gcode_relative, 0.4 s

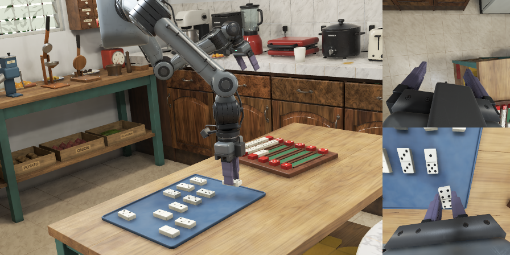R 247 -671 884, 1 0 -100, 66 75 1, 26. L 580 255 1057, 41 7 -91, 33 -94 7, 94. Base. Camera -57 -2026 1434, 14 95 -27, 98 -17 -8

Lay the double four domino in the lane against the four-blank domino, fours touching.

T1 G91 G1 X50.8 Y70.5 Z17.7 A0.8 B-0.7 C15.7 S0.0
